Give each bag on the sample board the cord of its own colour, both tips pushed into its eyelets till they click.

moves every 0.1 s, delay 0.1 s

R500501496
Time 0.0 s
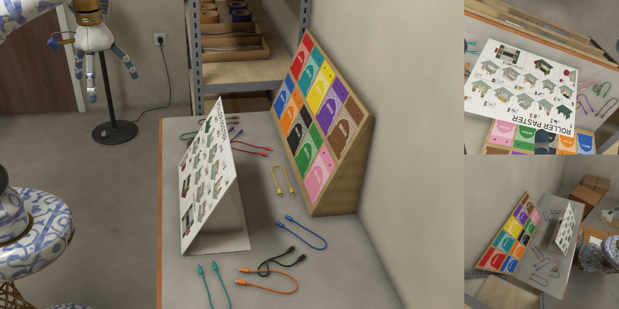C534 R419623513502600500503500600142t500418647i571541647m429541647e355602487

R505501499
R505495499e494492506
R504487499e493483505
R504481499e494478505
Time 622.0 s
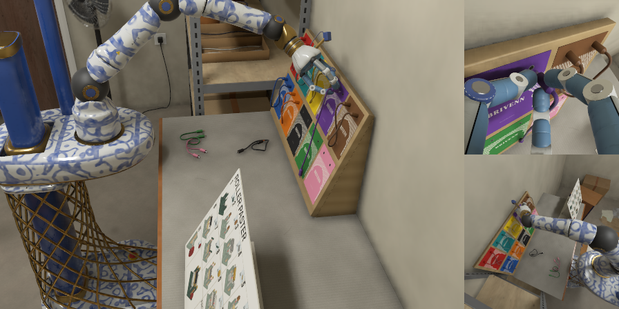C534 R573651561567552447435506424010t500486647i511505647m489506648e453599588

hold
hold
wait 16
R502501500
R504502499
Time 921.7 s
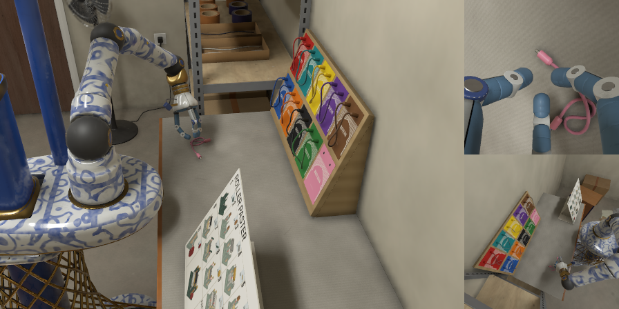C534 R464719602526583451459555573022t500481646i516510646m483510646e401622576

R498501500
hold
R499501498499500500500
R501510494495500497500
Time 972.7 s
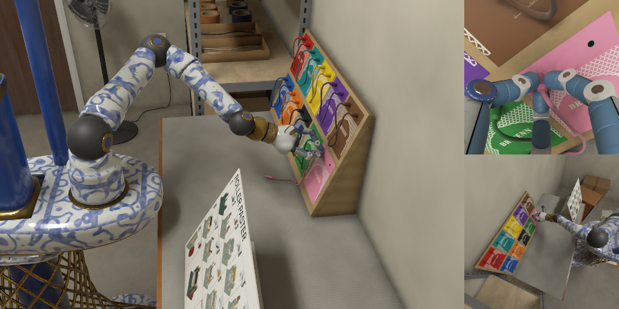C534 R563695540591542504464581454007t500490645i510506646m489506646e436626570

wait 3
R497500499t500505497i489495494m511496494
R498501499t500501499i498499499m502499499
R498501499500500499500t500499500i501500500m499500500
R497500499t500499500i501501500m499501500
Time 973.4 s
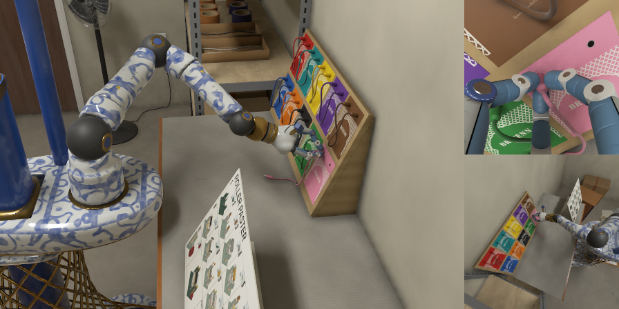C534 R563695540591542504464581454008t500489645i510505646m489506646e437627570

R495500500t500498500i502501500m499501500
R492498500t500498500i502502500m498502500
R483492500499500501500t500496500i503502500m497502500
R475487500496498502500i503502500m498502500
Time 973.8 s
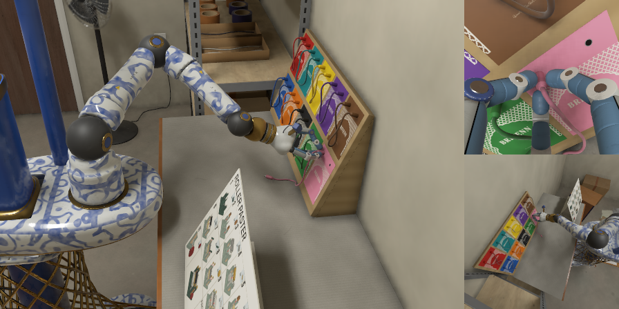C534 R562694540591541504465582454012t500486646i513507646m487507646e435627570

R472484499488493508500t500497500i503502500m498502500
R473486500480488514500t500498500
R477491501477484516500
R480497504477482517500t500499501
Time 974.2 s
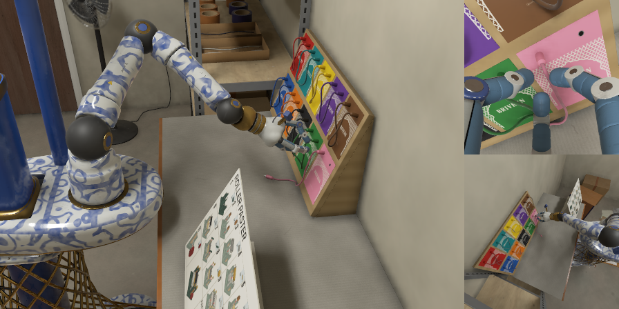C534 R551688540585552505462568438020t500482646i516509646m484509646e427612566

R483503506480482515500t500499501
R487506507483483513500
R490509509485482513500e538491469
R492511511485479513500e535512493
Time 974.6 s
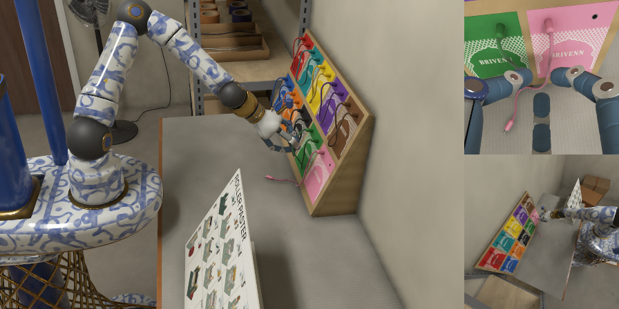C534 R544690542569572506470537412021t500481647i516509646m484509646e429594550

R490518510484477515500
R489521512484475516500
R490519513486474516500
R491518512488473515500
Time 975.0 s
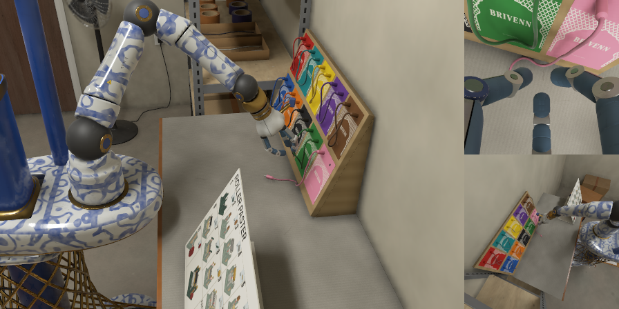C534 R541697548550586508499510401021t500481647i516509646m484509646e434596549

R491518513490472515500
R491518514492472515500
R491518513494471515500
R492518513496471515500
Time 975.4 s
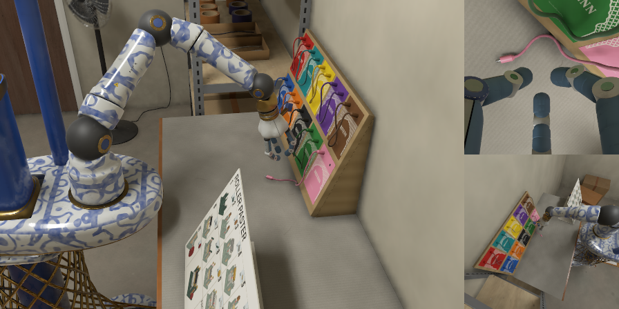C534 R537706554524597509539499408021t500481647i516509646m484509646e442604551

R493518512498471514500
R493519511500471514500
R494519507501474514500
R495518501502480512500
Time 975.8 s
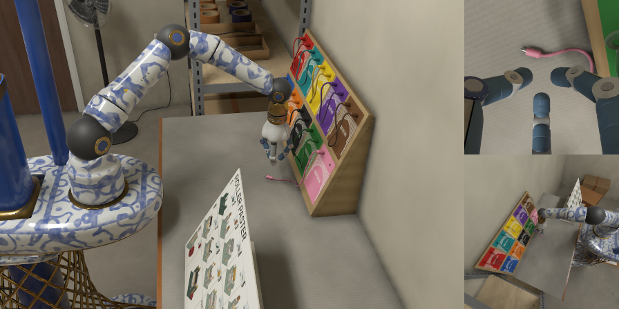C534 R533714560497600509575508435022t500481647i516509646m484509646e454613549

R496514497502487508500
R495507496
hold
hold
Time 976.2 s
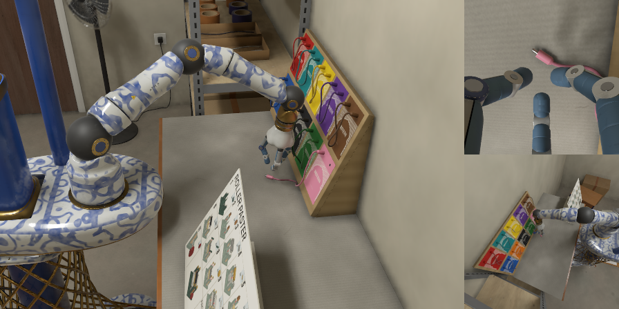C534 R532719560483598508586519453021t500481647i516509646m484509646e462621547

R495503496
hold
hold
R496503496
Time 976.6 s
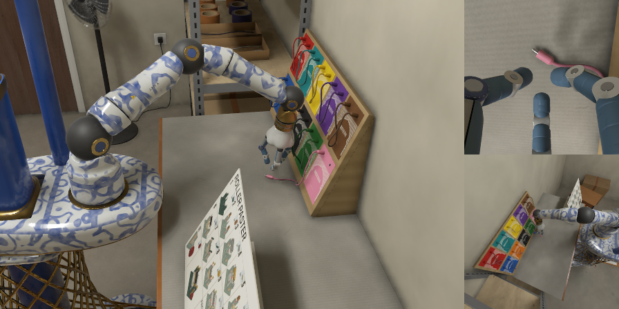C534 R532719560484598509586519453021t500481647i516509646m484509646e462621547

hold
hold
hold
hold
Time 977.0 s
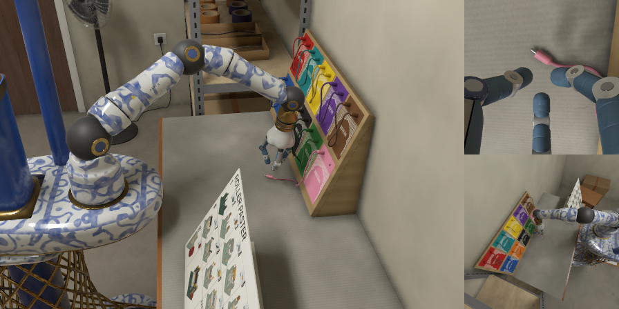C534 R533719560484598509586519453021t500481647i516509646m484509646e462621547

hold
hold
hold
R491516496503502507500
R488529496506504514500
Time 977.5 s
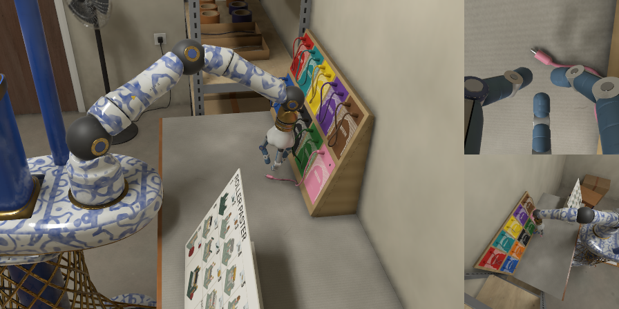C534 R533719560484598509586518453021t500481647i516509646m484509646e462621547

R487533495506505515500
R484531493505505513500
R484525493503504509500
R485520491500503506500
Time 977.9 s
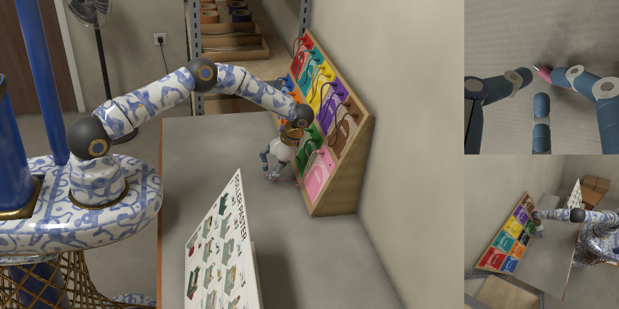C534 R531730562468593518580537452021t500481647i516509646m484509646e471633541

R485514490
Rm500500501
hold
Rm499501501
Ri502501501
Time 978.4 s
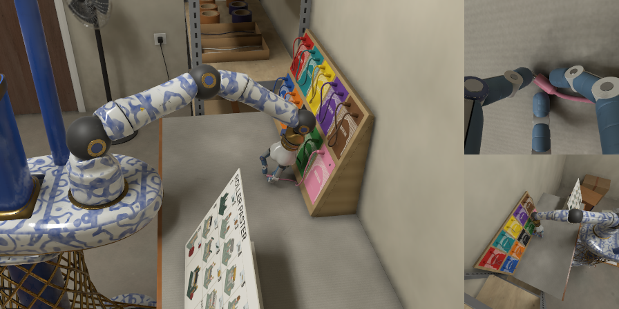C534 R531733563466592520579539453020t500481647i515509646m484508646e473636540

hold
Ri502502502m499502501
hold
Rt500496500i489494498m512494498
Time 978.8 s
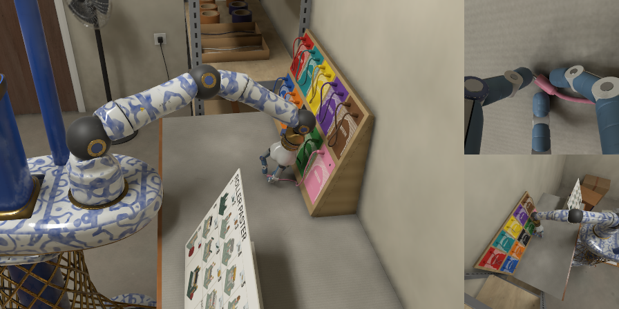C534 R531733563466592520579539453020t500481647i515509646m484509646e473636540

Ri491495500m511495499
R484511488i491495500
Ri490496500
Ri487496497
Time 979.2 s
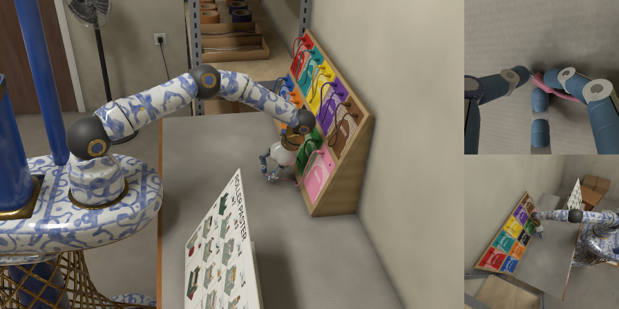C534 R531733563466592520579539453015t500477647i511504647m489504647e473636540

Ri488498497m507499498
Ri490500497m509500497
hold
Ri491501497
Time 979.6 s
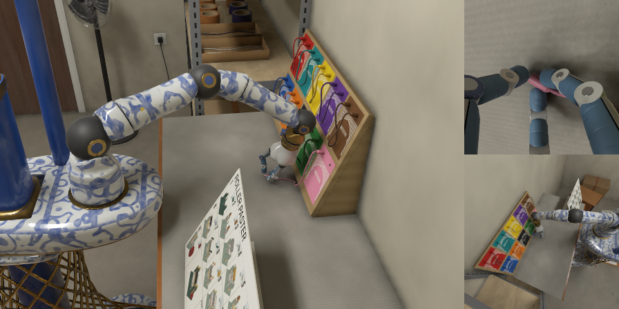C534 R531733563466592520579539453014t500477647i509502649m487503648e473636540

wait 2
R484509488
R484507488
R485505488
R485502488
R484501488i490498497
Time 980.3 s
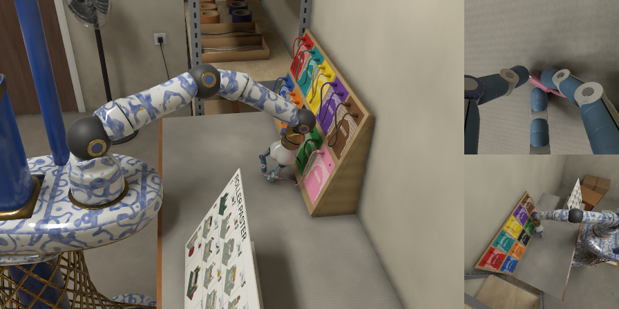C534 R531732563466592520579539453014t500477647i509503649m487504648e473636541

R484502488i489498497
R485505488i488497496
hold
Ri488497496
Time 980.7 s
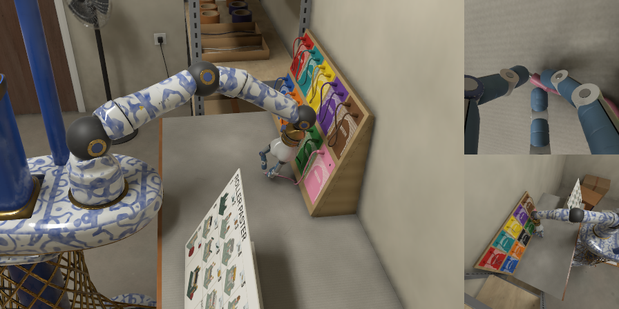C534 R531729563466592520579539453014t500477647i508503650m487504648e472634541

hold
hold
hold
hold
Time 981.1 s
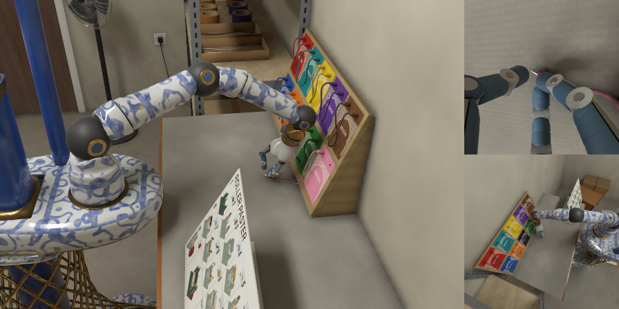C534 R531729563466592520579539453008t500477647i503501649m491504647e472634541

R484508488
hold
hold
R486508489
